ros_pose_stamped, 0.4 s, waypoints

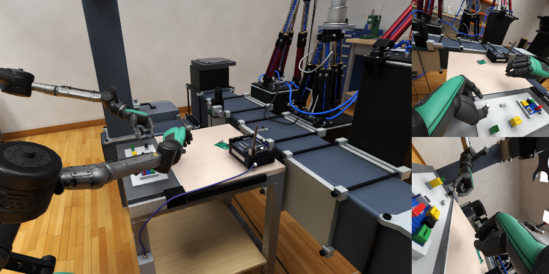R 632 98 814, 53 51 -68, -3 81 58, 3, tips 15 38 124, 21 56 125, 4 56 125, -12 56 122, -28 59 110. L 527 258 808, 4 -76 -65, -100 -5 1, 11, tips 15 -28 124, 15 -65 125, 7 -43 74, -10 -40 66, -21 -40 60. Base. Camera 467 -696 1221, 27 87 -42, 95 -31 -3
right_pose: {position: {x: 0.6321, y: 0.0976, z: 0.8142}, orientation: {x: 0.069, y: 0.914, z: 0.297, w: 0.267}}
right_gripper: {position: 0.0029}
right_thumb: {thumb_x: 0.0151, thumb_y: 0.0378, thumb_z: 0.1244}
right_index: {index_x: 0.0208, index_y: 0.0555, index_z: 0.1254}
right_middle: {middle_x: 0.0043, middle_y: 0.0558, middle_z: 0.1254}
right_ring: {ring_x: -0.0123, ring_y: 0.0564, ring_z: 0.1217}
right_little: {little_x: -0.0277, little_y: 0.0586, little_z: 0.1096}
left_pose: {position: {x: 0.5273, y: 0.2576, z: 0.8081}, orientation: {x: 0.659, y: -0.624, z: 0.303, w: 0.292}}
left_gripper: {position: 0.0111}
left_thumb: {thumb_x: 0.0147, thumb_y: -0.0284, thumb_z: 0.1239}
left_index: {index_x: 0.0154, index_y: -0.0654, index_z: 0.1252}
left_middle: {middle_x: 0.0065, middle_y: -0.0435, middle_z: 0.0741}
left_ring: {ring_x: -0.0099, ring_y: -0.0404, ring_z: 0.0659}
left_little: {little_x: -0.0211, little_y: -0.0395, little_z: 0.0597}
base: {forward: 0.0000, left: 0.0000, turn_left: 0.000}

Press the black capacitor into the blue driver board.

right_pose: {position: {x: 0.6321, y: 0.0976, z: 0.8141}, orientation: {x: 0.069, y: 0.914, z: 0.297, w: 0.267}}
right_gripper: {position: 0.0028}
right_thumb: {thumb_x: 0.0150, thumb_y: 0.0378, thumb_z: 0.1245}
right_index: {index_x: 0.0207, index_y: 0.0556, index_z: 0.1247}
right_middle: {middle_x: 0.0043, middle_y: 0.0557, middle_z: 0.1253}
right_ring: {ring_x: -0.0123, ring_y: 0.0569, ring_z: 0.1217}
left_pose: {position: {x: 0.5288, y: 0.2408, z: 0.7911}, orientation: {x: 0.659, y: -0.624, z: 0.303, w: 0.291}}
left_index: {index_x: 0.0153, index_y: -0.0653, index_z: 0.1251}
left_middle: {middle_x: 0.0065, middle_y: -0.0436, middle_z: 0.0738}
left_little: {little_x: -0.0209, little_y: -0.0395, little_z: 0.0598}
